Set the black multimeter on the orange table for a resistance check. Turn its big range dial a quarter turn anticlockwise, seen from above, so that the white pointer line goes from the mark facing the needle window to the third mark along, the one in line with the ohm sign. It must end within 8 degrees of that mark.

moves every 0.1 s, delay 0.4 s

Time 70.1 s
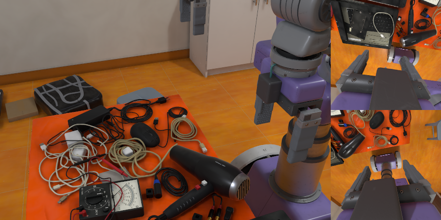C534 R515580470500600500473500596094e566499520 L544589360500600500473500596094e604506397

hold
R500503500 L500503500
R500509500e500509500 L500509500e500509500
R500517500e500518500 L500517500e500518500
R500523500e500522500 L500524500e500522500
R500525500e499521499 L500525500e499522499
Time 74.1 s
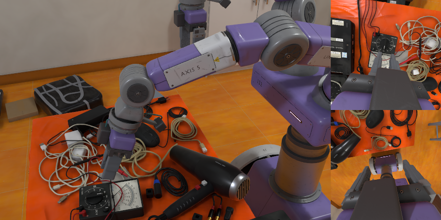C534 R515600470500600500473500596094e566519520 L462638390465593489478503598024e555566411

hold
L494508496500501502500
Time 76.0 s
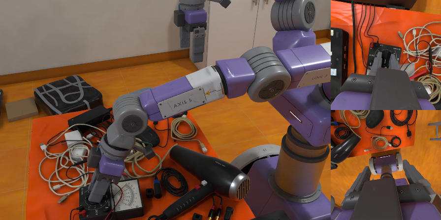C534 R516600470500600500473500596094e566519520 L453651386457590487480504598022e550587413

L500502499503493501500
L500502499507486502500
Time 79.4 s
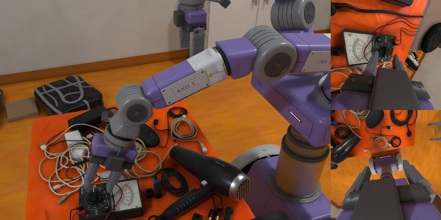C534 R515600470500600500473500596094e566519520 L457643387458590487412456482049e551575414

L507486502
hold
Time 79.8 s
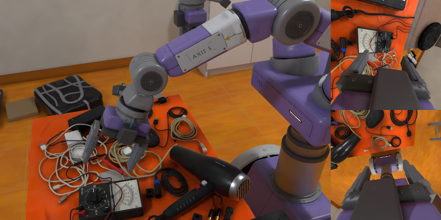C534 R516600470500600500473500596094e566519520 L465627390457589487412455482094e558554415

L500500500
hold
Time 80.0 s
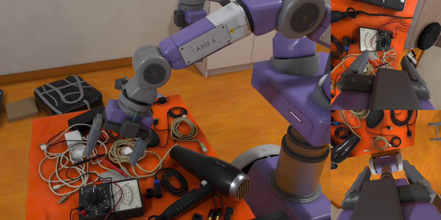C534 R515600470500600500473500596094e566519520 L466625390457589487412455482094e560551415

hold
hold
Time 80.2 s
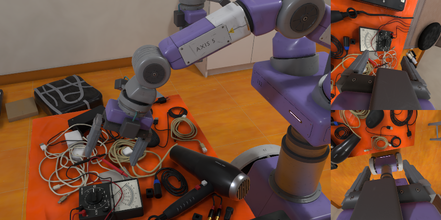C534 R515600470500600500473500596094e566519520 L466625390458590487412456482094e560551415

hold
hold
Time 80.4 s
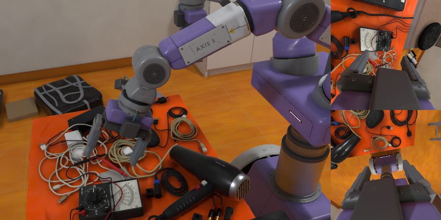C534 R515600470500600500473500596094e566519520 L466625390458590487412456482094e560551415

hold
hold
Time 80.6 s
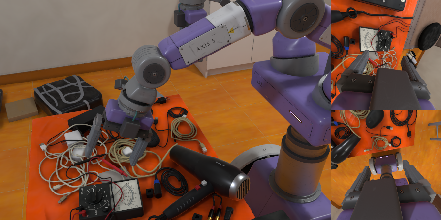C534 R515600470500600500473500596094e566519520 L466625390458590487412456482094e560551415

hold
hold
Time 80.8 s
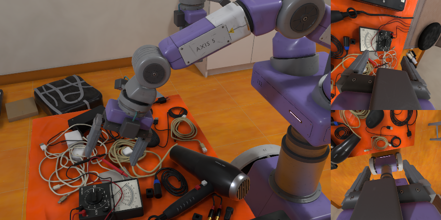C534 R515600470500600500473500596094e566519520 L466625390458590487412456482094e560551415

hold
hold
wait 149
done
